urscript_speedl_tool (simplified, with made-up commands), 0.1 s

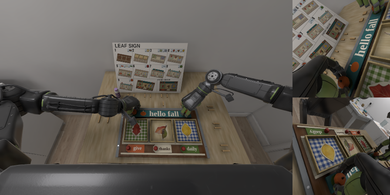R 232 557 277, 0 100 -1, -82 -1 -58, 23, tips 15 28 124, 25 65 125, 5 67 125, -10 42 56, -22 41 51. L -70 554 280, -2 100 3, -60 1 -80, 24, tips 16 -27 124, 24 -66 126, 6 -66 125, -10 -43 56, -22 -42 51. Base. Head 0 56. Camera 1404, 0 83 56, 100 0 0

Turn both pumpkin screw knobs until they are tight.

right: speedl(in_tool([-0.001, -0.001, -0.004, 0.01, -0.01, 1.51]), a=5)
right: rq_move(232)
right: set_thumb([0.000, 0.000, 0.000])
right: set_index([0.000, 0.000, 0.000])
right: set_middle([0.000, 0.000, 0.000])
right: set_ring([0.000, 0.000, 0.000])
right: set_little([0.000, 0.000, 0.000])
left: speedl(in_tool([0.000, 0.000, 0.000, 0.04, 0.03, 1.43]), a=5)
left: rq_move(230)
left: set_thumb([0.000, 0.000, 0.000])
left: set_index([0.000, 0.000, 0.000])
left: set_middle([0.000, 0.000, 0.000])
left: set_ring([0.000, 0.000, 0.000])
left: set_little([0.000, 0.000, 0.000])
set_base([0.000, 0.000, 0.00])
set_head([0.00, 0.00])
